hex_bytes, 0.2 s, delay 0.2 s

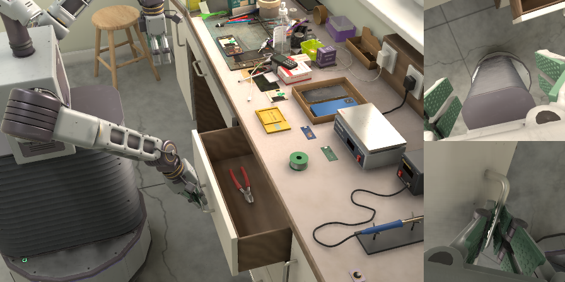R -90 1094 1038, 41 91 11, -88 42 -24, 9. L -204 783 1370, 0 100 0, 25 0 -97, 112. Camera 1171, -3 64 77, 100 5 0

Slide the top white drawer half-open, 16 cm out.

7FD80980280880E800C0C806802803800800800000
